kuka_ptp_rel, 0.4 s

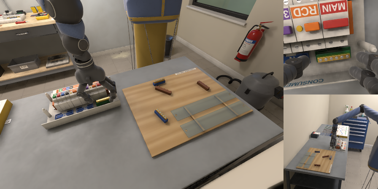R joints 104 43 -125 99 -63 8 46, 771 -323 909, -2 3 -100, -15 99 3, 79, tips 0 -50 176, 15 55 178, -15 47 178. Torso joints 764. Base. Camera 1186 -134 1337, -70 1 -71, 5 100 -3

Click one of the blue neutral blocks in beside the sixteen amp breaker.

PTP_REL {A1 4.53, A2 -0.10, A3 1.99, A4 3.47, A5 -3.97, A6 2.67, A7 3.16}
GRIP(76.8)
SET_index({index_x 0.0, index_y -3.0, index_z -0.1})
